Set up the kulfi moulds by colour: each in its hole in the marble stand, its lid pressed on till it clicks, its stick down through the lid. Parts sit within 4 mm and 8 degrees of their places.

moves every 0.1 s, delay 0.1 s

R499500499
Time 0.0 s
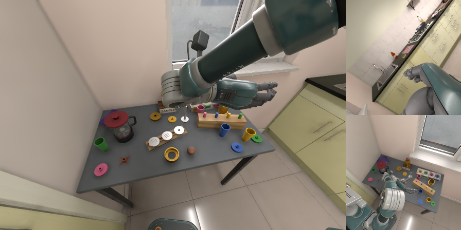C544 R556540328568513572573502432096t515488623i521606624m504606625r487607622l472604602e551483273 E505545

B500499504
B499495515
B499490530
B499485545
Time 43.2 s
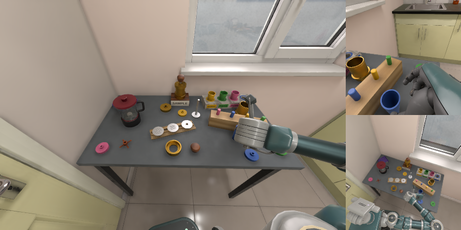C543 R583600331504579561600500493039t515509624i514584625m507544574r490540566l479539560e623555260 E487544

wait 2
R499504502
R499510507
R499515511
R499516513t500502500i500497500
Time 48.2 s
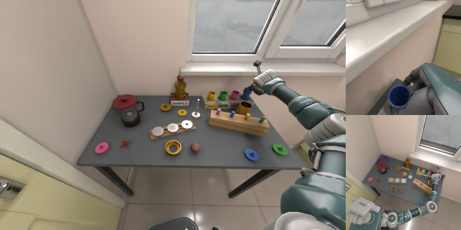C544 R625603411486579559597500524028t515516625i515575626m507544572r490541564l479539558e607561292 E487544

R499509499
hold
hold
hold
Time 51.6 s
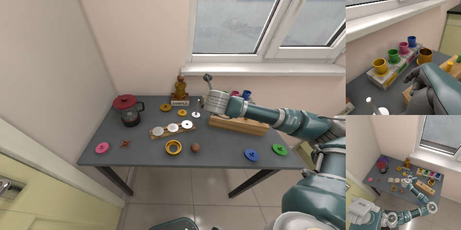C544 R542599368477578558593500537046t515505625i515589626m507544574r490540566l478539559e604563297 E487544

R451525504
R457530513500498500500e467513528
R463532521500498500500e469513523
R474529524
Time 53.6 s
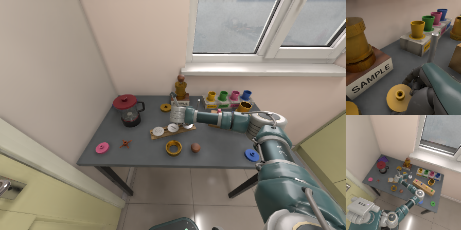C544 R518627386475578557591500541038t515510625i515582626m507544574r490540566l478539559e580576314 E487544

Rt500503500
Rt500512499i501488498m500500499r500501499l501500499
Rt502526496i503474495m500500497r500500497l501500497
R499492499t502532493i504468492
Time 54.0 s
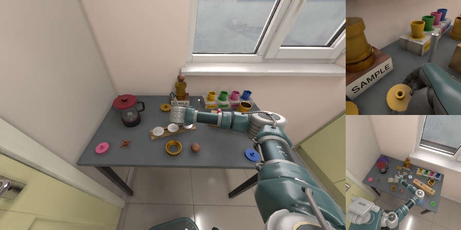C544 R518627386475579557591500541034t515512625i515579625m507544573r490540565l479539558e580576314 E487544

R500478499t501524496i502477496m500500497r500500497
R501461499500499500500t501520497i501481497m500500497r500500497l501500498
R502449499t500514498i500486498m500500497l501501498
R505442501500499500500t500510499i500489499m500500497r500500497l500500498
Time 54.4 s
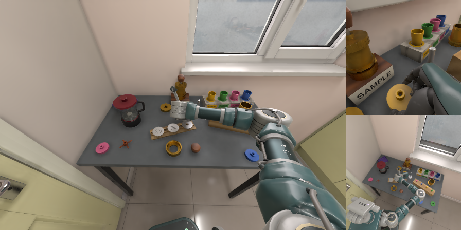C544 R519611386474579556591500542034t515512624i515579625m507544569r490540561l479540555e582570314 E487544

R508441503t500508499i501492499m500500497r500500497l500500498
R514443506500499500500t500506500i501494500m500500497l500500498
R520445509500498500500t500505500i501495500m500501498r500501499l500501499
R528452513501497500500t500504500i500496500m500501500r499502500l500501501
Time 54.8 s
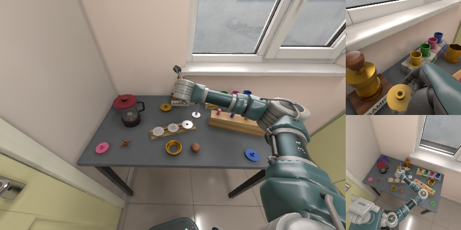C544 R524591389473579556590500543035t515511624i515580626m507544566r490540559l479540553e586561313 E487544

R537462517501497500500t500504500i500497500m500500502r499501502l500500502
R545477521500497500500t500503500m500499504r500500503l500500503
R550493523500497500500r500500503
R550508524m500500503l501499502
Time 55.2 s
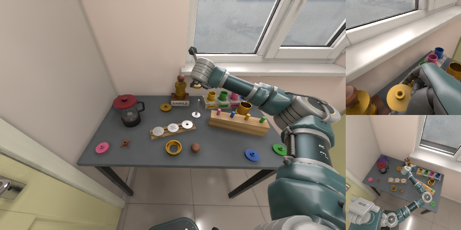C544 R541580397471579554588501547036t515511625i515580626m507543569r490541561l478540556e595557306 E487544

R549520523501498499500t501505500i501495500
R545528522501497499500t501507499i501494499m499500500
R541534520500497500500m500500498r500500498l500501499
R533535515500497500500i500494499l500501498
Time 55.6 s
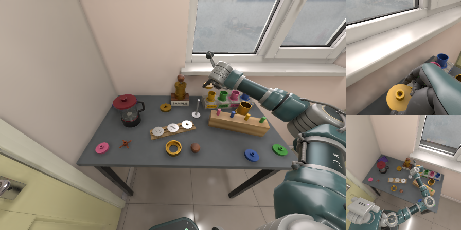C544 R560591407469579553586500550035t515512624i515580625m506544570r490541562l479540556e601560300 E487544

R523532510t500505500i500495500
R512522505501499500500t500504500
Ri500496500r500500501
R500501499t500504500m500500501l500500501
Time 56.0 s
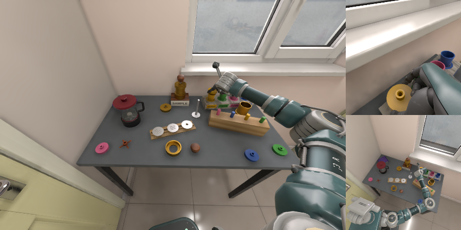C544 R566601410467578553585500552035t515511624i515580626m507544569r490541561l479540555e603563298 E487544

R499499498t500503500i500497500
Rm500500502r500500501l500499502
Rt500504500r500500501
R499503499t500505500i500495500
R499507499m500500499l501500499
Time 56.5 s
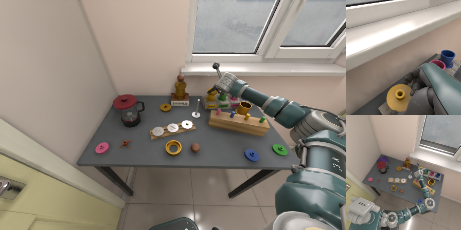C544 R566601410468578553585500552035t515511624i515580626m507544570r490541562l478539557e603563298 E487544

R499510499r500500499
R499510499500499500500
Rt500504500i501496499
Rt500503500i501497500m500500501r500500501l500500501
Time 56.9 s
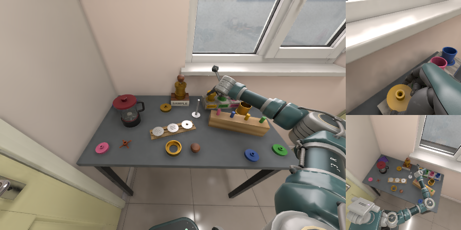C544 R566605410467578553585500553035t515511624i515580625m507544569r490541562l479539556e603564298 E487544

hold
R499500499t499504500i500497500
Rt499506500i500495500
Rt500503500i500497500
Rt501500500i500501500
R499499499t500499500
Rt500498500i500502500
R499498499t499497500i500502500
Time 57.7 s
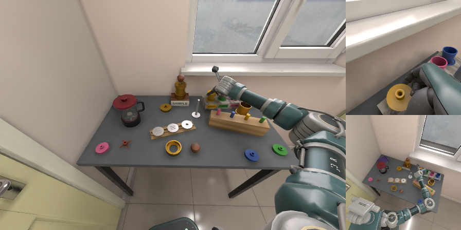C544 R566605410467578552585500553037t516510624i515581626m507544570r490541563l479539557e603564298 E487544

R499496499t500497500i500503500
R499493499t500498500i500504500m500500501r500500501
R499490498t499500500m500500502r500500502l500500502
R499489498i500501500m500500503
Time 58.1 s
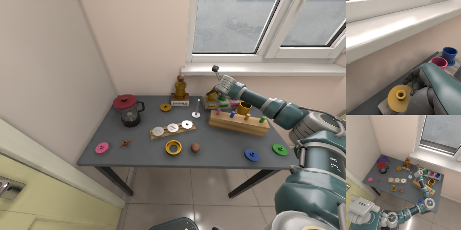C544 R566603410467578552585500553042t516507625i515585626m507544571r490541563l479539557e603564298 E487544

R499489498r500500502
R498492499t500505500i500496500m500500502r500500502l500500501
R499495499t500511500i500491500
R499497499t500511500i500490500
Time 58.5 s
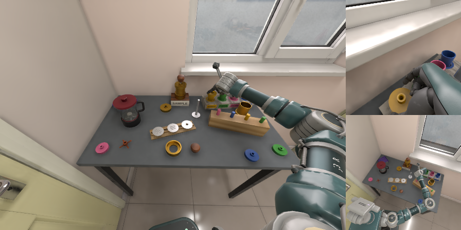C544 R566600410467578553585500553038t515510625i515583626m507544574r490541566l478539559e603563298 E487544

Rt500510500i500489500
Rt500509500i500494500
Rt500507500i500493500
R499500499t500503500
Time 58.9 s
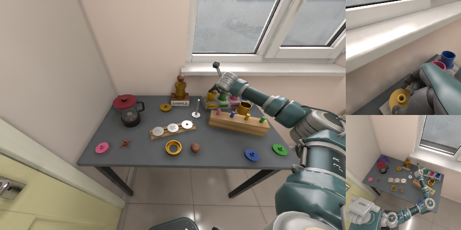C544 R566600410467578553585500553020t514523625i515572626m507544574r490541566l478539559e603563298 E487544

R499501499t501502499i501495499
R499502499t501510498i501488497m500500498r500500498l501500499
R499503498t500501500i500499500m499500500r500499500l501500500
R499506498
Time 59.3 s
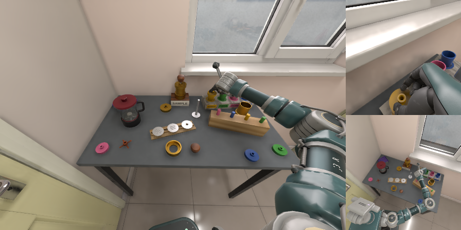C544 R566600410467578553585500553008t515530623i516562624m507544573r490541565l479539559e603563298 E487544

R499510498m500500501r500500501
R499512499e499501501
R499516499i499502500
R499520500t498497500i499503500
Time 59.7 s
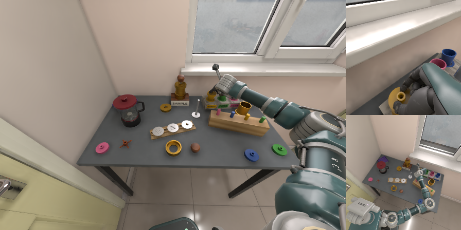C543 R566602410467578554585500553011t517528624i516565625m506544574r490540566l479539559e603563299 E487544

R499523500i498503500
R499524500t496497501i498504501
Rt496498501
Rt497504500i499498500m500500499r500500499
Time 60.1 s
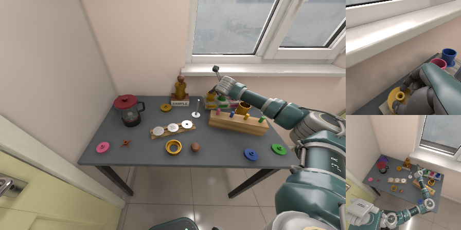C543 R567603411466576555585499553012t519527624i517565625m506544574r490540566l479539559e603564300 E487544

Rt497510497i500492498m500500497r500500497l500500497
R498519501t497509498i500493499r500500498l500500498
R498511500t496502499i499500500m500500499l500500499
R497505500t495494500i498507501m500500502r500500502l500500502
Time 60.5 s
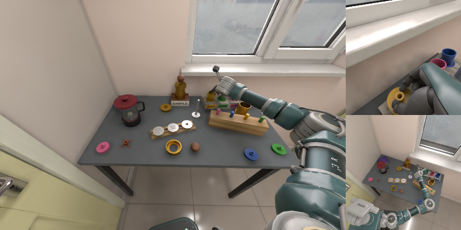C543 R567603411467577555585499553009t520529624i517564624m507544571r490540564l479539557e603564300 E487544

R497499500t496491501i498510501m500500503
R497494499t495490501i497511501
R498490498t495490501i497511501
R498489498t496493500i498507500
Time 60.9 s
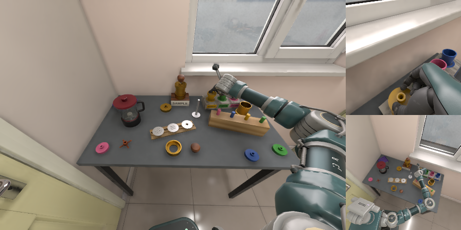C544 R566601410467578553585500553023t515520624i515574625m507544574r490540566l479539559e603562298 E487544

Rt499499500i500501500
Rt501502500i501498500
Ri501497500
hold
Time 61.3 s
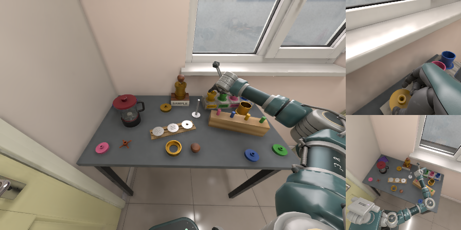C544 R566599410467578553585500553023t515520624i515574625m507544574r490540566l479539559e603562298 E487544

hold
hold
R503489492500503500500t500493500i500506500
R508479484500506499500t500488500i500512500
R515475470500509499500t500486500i500514500
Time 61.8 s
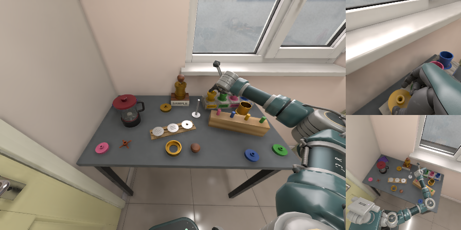C544 R567596407469579554587500549032t515515624i515579625m507544574r490540566l479539559e604561297 E487544

R521481458500511500500
R526488451500512500500
R527493449499512500500
R527497449499511500500
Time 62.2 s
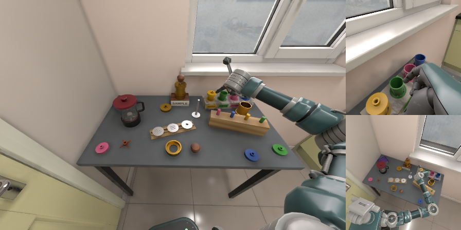C544 R577590389479579558594500535046t515505624i515589625m507544574r490540566l479539559e613558285 E487544

R526500450499511500500
R527502450499510500500
R527503450499510500500
R528505449499510500500
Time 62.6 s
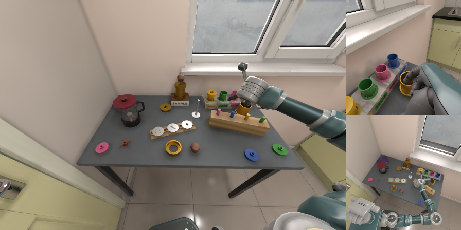C544 R589590370487579560598500521046t515505624i515589625m507544574r490540566l479539559e620556269 E487544

R528506450499510499500
R528508450499510499500
R527509451499510500500e508492453
R527511452499510500500e505495453
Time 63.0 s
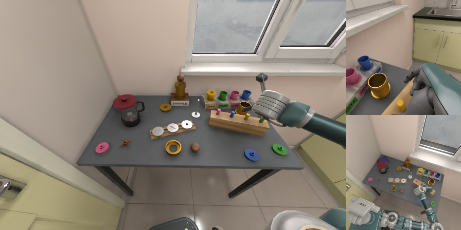C543 R600593350496580560600500507046t515505624i515589625m507544574r490540566l479539559e624552251 E487544

R527512453500510500500
R528514453499510500500
R528515454499511500500
R528518456499511500500
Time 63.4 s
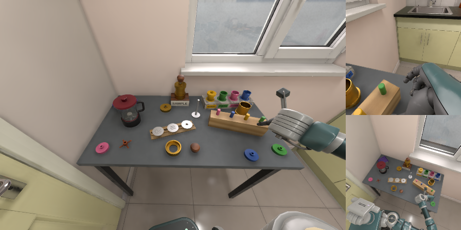C543 R612599331505580560600500492046t515505624i515589625m507544574r490540566l479539559e624549233 E487544

R528522458500511500500e493491462
R528528463499512500500e494496474
R526532470499513500500e497498487
R519532484499511500500e501500504
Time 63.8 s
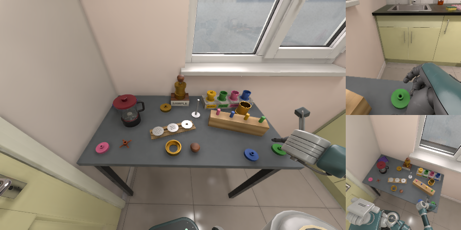C543 R624609316514580558597500476046t515505624i515589625m507544574r490540566l479539559e621546222 E487544

R511528495500508500500e503504513
R504517501
R500506501500502500500
hold
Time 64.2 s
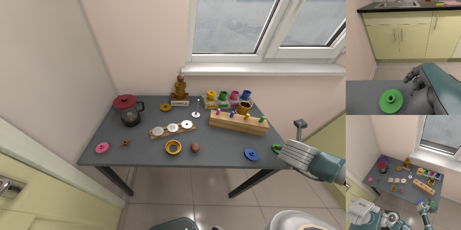C543 R627617314519580557595500469046t515505624i515589625m507544574r490540566l479539559e622547225 E487544

hold
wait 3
R499500501
hold
hold
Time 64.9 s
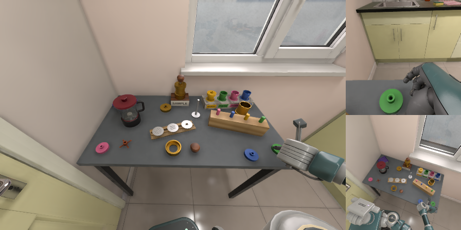C543 R627617315519580557595500469046t515505624i515589625m507544574r490540566l479539559e622547226 E487544

hold
R500505504
R501511508
R502515512
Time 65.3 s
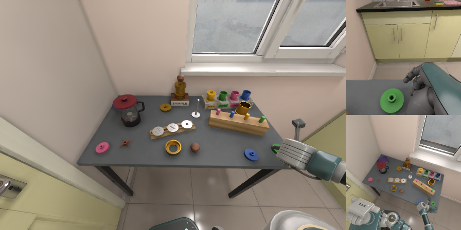C543 R628619316519580557595500469046t515505624i515589625m507544574r490540566l479539559e623548228 E487544

R503516512499500499500t500503500i500496500
R502514510t500505500i500494500
R502511508i500494500
R501506504t500504500i500495500
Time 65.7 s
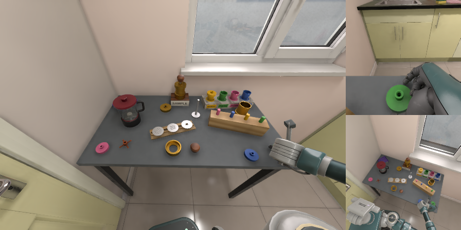C543 R629625320519581556595499469039t515509624i515583625m507544574r490540566l479539559e624549235 E487544

Rt500504500
Ri500496500
Rt501512499i501487499m500500498r500500498l500500499
Rt502520498i502479497m500500497r500500497l500500497
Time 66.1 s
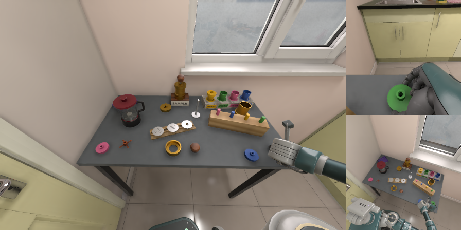C543 R629626321519581556595499469035t514512624i515580625m507544574r490540566l479539559e624549235 E487544

Rt502520497i502480497m500500497l501500497
Rt501517498i501483498m500500497r500500497
R499492500500499500500t501510499i501490499m500500497r500500497l501501498
R499480500500497500500t500507499i500492499m500500497l500500498
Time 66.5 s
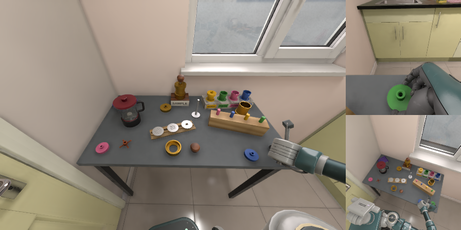C543 R629625321519581556595499469033t515513624i515579625m507544570r491540562l479540556e624549235 E487544

R498466502500494500500t501505500i501494500m500500497r500500497l500500498e497497477
R496454506500490500500t500504500i500495500m500500497r499501498l500501498
R493449513501486500500t500504500i500497500m500500499l500501500
R490450521501485500500t500503500m500500501r499501501l500500501
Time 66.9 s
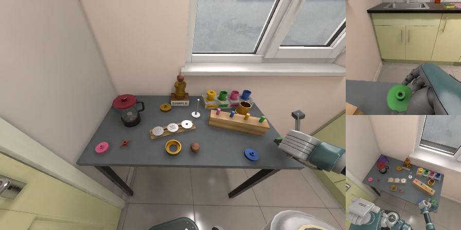C543 R628608324512581558598499481035t515511624i515579626m507544566r490541559l479541553e622547225 E487544

R486456529500485500500i501498500m500500503r500500502l500499502e501502501
R482462537500485500500t500502500m500500503r500500503l500499502e503506517
R480470542500486499500m500500503l501499502e505507527
R477477545500487499500r500500502l501500502e505507535
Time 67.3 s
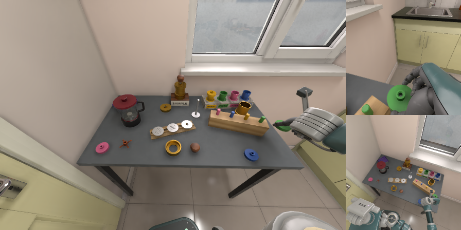C543 R621593338499581559600499502036t515511624i515580626m507544570r490541562l478540556e623548231 E487544

R476482548501488500500t500504500i500497500e503509542
R476487549501489500500t500505500i500496500
R476491549500490500500m500500499r500500499l500500499
R475495549500491500500i500495499
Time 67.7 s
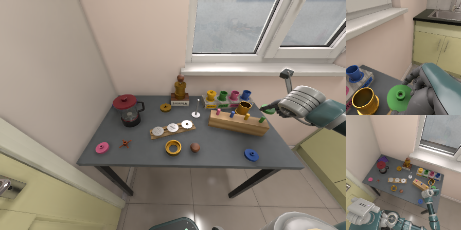C543 R611587360489581558598499519035t515512625i515580626m507544570r490541563l479540557e624552248 E487544

R475499550501491500500t500503500i500496499
R475502550501492500500
R475503549501492500500i500497500m500500501
R475505548500493500500t500504500i500496500
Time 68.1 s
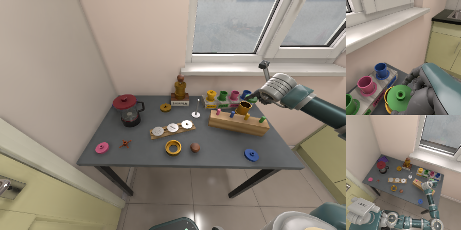C544 R602588378483581557596500529035t514511625i515580625m507544570r490540562l479540556e621555267 E487544

R476508548500493499500t500505500i500495500m499500500
R476511548501494499500m500500499r500501499
R476514547501494500500t501505500m500500498e478507540
R477516545501495500500t501504500i501496500
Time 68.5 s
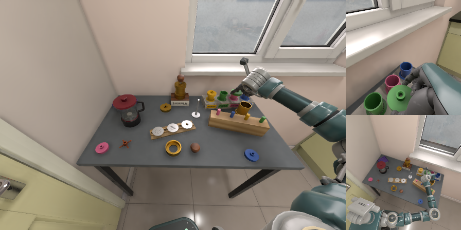C544 R592593398478581554592499538035t514511625i515579626m506544570r490541561l479540556e613560285 E487544

R480516538501496500500t501503500i501497500
R485518527501497500500t500503500m500500501r500500501
R492514515
R497507506t500506499i500494499
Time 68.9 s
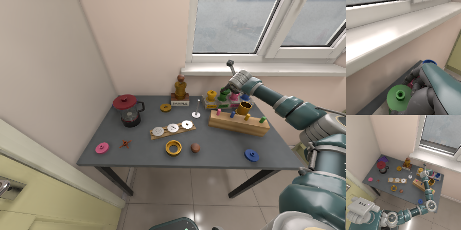C544 R586601411475581554591499543035t515511625i515580626m506544570r490541562l479540556e605562295 E487544

Rt500508499i500493499m500500499r500500498l500500499
Rm500500497l500501498
Rt500505500i500495500
Rt500504500i500496500m500500499
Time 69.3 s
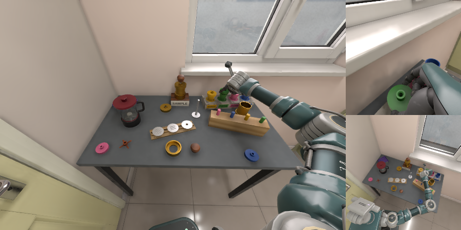C544 R586601411475580554591499542035t515512624i515580625m506544567r490541560l478541554e605563296 E487544

Rt500503500m500500501l501500501
R500498498t500503500i500497500m500500502r500500501
R500498497t500502500m500500503r500500502l501499502
Rr500500502l500499502
Ri501497500m500500502r500499502
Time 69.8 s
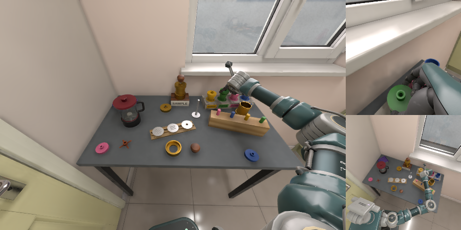C544 R586601411476580554591499542035t514511624i514580626m506544570r490541562l479540556e605563295 E487544

hold
hold
R499503499t500504500i500496500
R499507499499499499500t500505500m500500499r500501499
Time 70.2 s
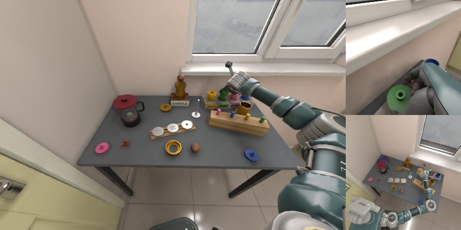C544 R586601411476580554591499542035t514511624i515580626m506544571r490540563l478539557e605563295 E487544

R499510499l500500499
R499509499500500500500t501504500
R499506498t501503500
Rt500502500i500497500l501500500
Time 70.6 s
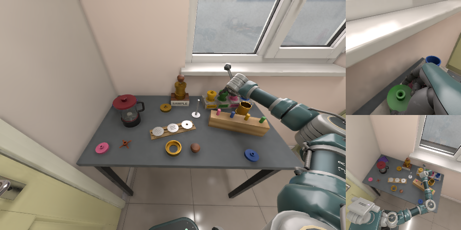C544 R586605411476581554590499543035t515512625i515580626m506544570r490541562l478539556e605564295 E487544

Rm500500501r500500501l501500501
hold
Rl500500501
Rt500501500i500499500
R499500499t500501500i500501500m500500499r500500499l500500499
Rt500499500l500500499
Rt500498500i500502500
R499499499t500497500i500502500
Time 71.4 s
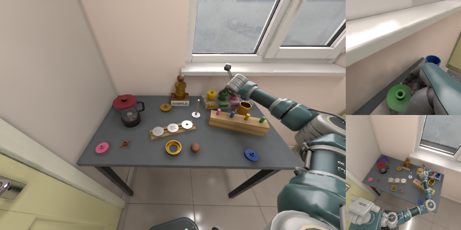C544 R586605411476581554590499543037t515510625i515581626m506544570r490541562l479539556e605564295 E487544

R499496498t500497500i500503500
R499492498i500503500
R500489498t499500500i500503500m500500502r500500502l500500502
R499489498t500501500m500500503
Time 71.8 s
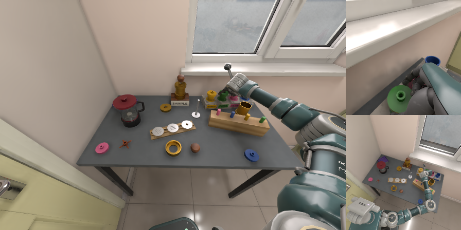C544 R586602410476581553590499543041t515508625i515585626m506543571r490541563l478539557e605563295 E487544

R498489497m500500503
R497492497500500501500t500505500i500496500m500500503r500499503l501500502
R499494498t500510500i500490500
R499497499t500511500
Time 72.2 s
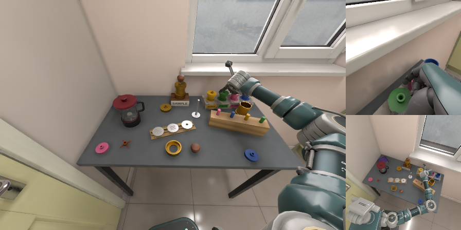C544 R586600410475581553590500543035t515512625i515581626m506543574r491540566l479539559e605562295 E487544

Rt500510500i500489500
Rt500509500
Rt500507500i500493500
R499500498t500503500
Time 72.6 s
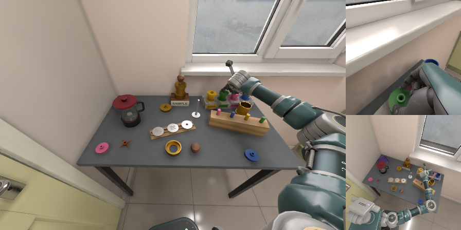C544 R586599410475581553590500543018t515524625i515570626m506543574r491540566l479539559e605562295 E487544

R499501498t500501499i500495499
R500502499t500501500i500498500
R499503499i500499500
R499506499
